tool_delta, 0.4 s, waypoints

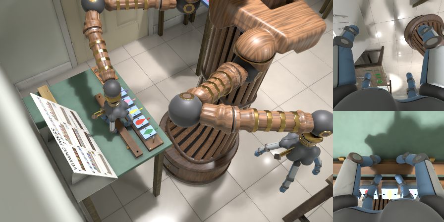R -181 1351 831, 1 100 0, 17 0 99, 69, tips 0 -45 179, 44 0 179, 0 44 179, -44 0 179. L 514 1039 483, 0 100 0, -95 0 32, 195, tips 0 110 179, 110 0 179, 0 -110 179, -110 0 179. Camera 1383, 5 83 56, 100 -6 0

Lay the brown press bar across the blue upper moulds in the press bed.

R500500504500500500499t500500500i500500500m500500500r500500500 L500500500
